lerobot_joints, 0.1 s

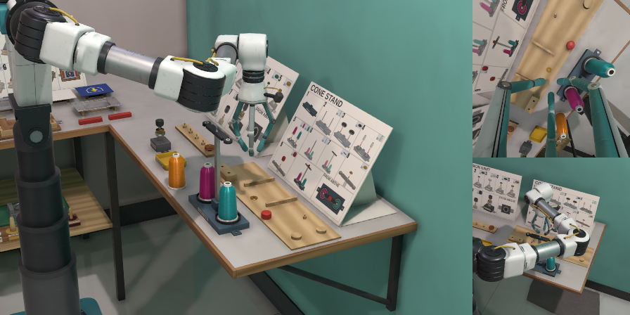R joints 73 39 -83 103 76 -90 -120, 575 -154 163, -1 -1 -100, -100 -6 1, 29, tips 0 -21 200, 18 10 200, -18 10 199. Torso joints 452. Base. Camera -213 -1968 1037, 34 84 -41, 93 -38 0
{"j1.pos": 72.8, "j2.pos": 39.2, "j3.pos": -82.9, "j4.pos": 103.0, "j5.pos": 76.0, "j6.pos": -89.9, "j7.pos": -120.5, "grip.pos": 16, "thumb_x.pos": 0.0, "thumb_y.pos": -21.1, "thumb_z.pos": 199.7, "index_x.pos": 17.6, "index_y.pos": 10.5, "index_z.pos": 199.7, "middle_x.pos": -18.3, "middle_y.pos": 10.2, "middle_z.pos": 199.3, "t1.pos": 452.1, "forward.pos": 0.0, "left.pos": 0.0, "turn_left.pos": 0.0}

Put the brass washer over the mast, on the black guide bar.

{"j1.pos": 67.2, "j2.pos": 37.0, "j3.pos": -85.8, "j4.pos": 97.5, "j5.pos": 70.1, "j6.pos": -83.1, "j7.pos": -122.6, "grip.pos": 17, "thumb_x.pos": 0.0, "thumb_y.pos": -20.5, "thumb_z.pos": 199.8, "index_x.pos": 18.0, "index_y.pos": 10.9, "index_z.pos": 199.8, "middle_x.pos": -18.4, "middle_y.pos": 10.1, "middle_z.pos": 199.5, "t1.pos": 452.0, "forward.pos": 0.0, "left.pos": 0.1, "turn_left.pos": 0.0}
